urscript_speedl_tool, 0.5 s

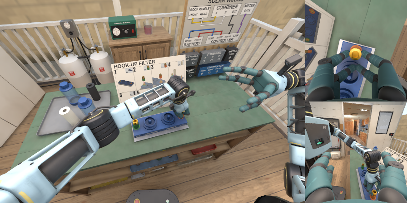R 251 251 268, -99 7 -12, -12 -6 99, 112, tips 19 -66 131, 19 66 131, -19 66 131, -19 -66 131. L 144 529 372, 22 96 14, 49 2 -87, 22, tips 19 17 131, 19 -21 132, -19 -7 128, -19 6 128. Base. Camera 1486, 0 76 65, 100 0 0

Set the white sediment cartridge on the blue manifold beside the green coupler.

speedl(in_tool([0.000, 0.000, 0.000, 0.00, 0.00, 0.00]), a=5) # right
rq_move(0) # right
set_thumb([0.000, 0.000, 0.000]) # right
set_index([0.000, 0.000, 0.000]) # right
set_middle([0.000, 0.000, 0.000]) # right
set_ring([0.000, 0.000, 0.000]) # right
speedl(in_tool([-0.051, -0.045, -0.094, 0.00, 0.00, 0.00]), a=5) # left
rq_move(110) # left
set_thumb([0.000, 0.045, 0.003]) # left
set_index([0.000, -0.038, 0.000]) # left
set_middle([0.000, -0.059, 0.008]) # left
set_ring([0.000, 0.062, 0.010]) # left
set_base([0.000, 0.000, 0.000])
